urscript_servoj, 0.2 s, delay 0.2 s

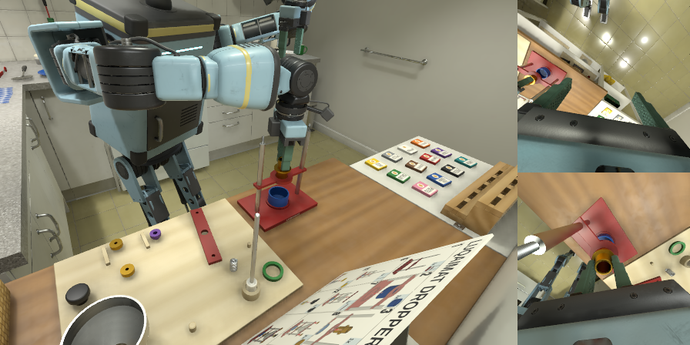R joints 113 22 -97 82 -81 87 18, 529 -104 146, 0 0 -100, 65 -76 0, 30. L joints 122 40 -70 105 114 -115 73, 390 190 349, 0 0 -100, 0 100 0, 110. Torso joints 490. Base. Camera 730 -638 488, -37 74 -56, 87 49 6
servoj([1.9665, 0.3897, -1.6984, 1.4236, -1.4222, 1.5224, 0.3138]) # right
rq_move(187) # right
servoj([2.1299, 0.6961, -1.2263, 1.8391, 1.9811, -2.0099, 1.2808]) # left
rq_move(0) # left
set_torso([0.490])
set_base([0.000, 0.000, 0.0000])

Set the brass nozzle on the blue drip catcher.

servoj([1.9506, 0.3900, -1.7055, 1.4252, -1.4351, 1.5064, 0.3151]) # right
rq_move(205) # right
set_base([0.000, 0.000, -0.0001])
